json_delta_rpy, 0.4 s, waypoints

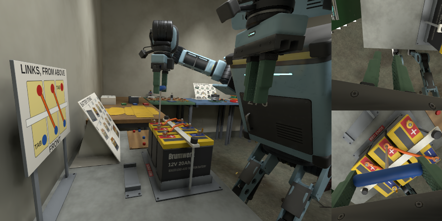R 503 -183 318, 0 0 -100, -63 -77 0, 99. L 470 176 333, -1 0 -100, -34 -94 1, 20. Base. Camera 751 364 352, -44 -88 -19, -90 44 5

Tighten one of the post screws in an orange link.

{"right": {"position": {"x": -0.3, "y": -0.6, "z": -0.5}, "rotation": {"roll": -0.3, "pitch": -0.1, "yaw": -36.3}, "grip": 0.81}, "left": {"position": {"x": 0.5, "y": -0.1, "z": 0.0}}, "base": {"forward": 0.1, "left": 0.0, "turn_left": 0.0}}
